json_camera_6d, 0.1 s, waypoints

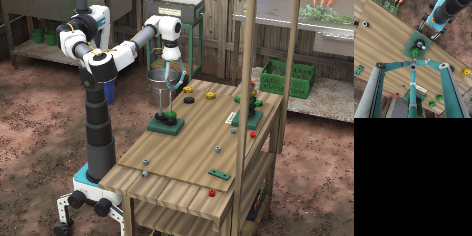R -24 -141 2317, 1 86 50, 36 -47 81, 18, tips 0 -14 199, 14 8 199, -14 8 199. Base. Camera 1290, 0 -86 -51
{"arm": {"position": [-0.024, -0.141, 2.317], "rotation": [-0.934, -0.171, 0.314, 0.357, -0.473, 0.805], "gripper": 0.018, "thumb": [0.000, -0.014, 0.199], "index": [0.014, 0.008, 0.199], "middle": [-0.014, 0.008, 0.199]}, "base": [0.000, 0.000, 0.000]}

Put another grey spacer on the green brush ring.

{"arm": {"position": [-0.031, -0.142, 2.327], "rotation": [-0.937, -0.170, 0.304, 0.348, -0.471, 0.811], "gripper": 0.004, "thumb": [0.000, -0.004, 0.196], "index": [0.000, 0.000, 0.194], "middle": [0.001, -0.001, 0.193]}, "base": [0.000, 0.000, 0.000]}
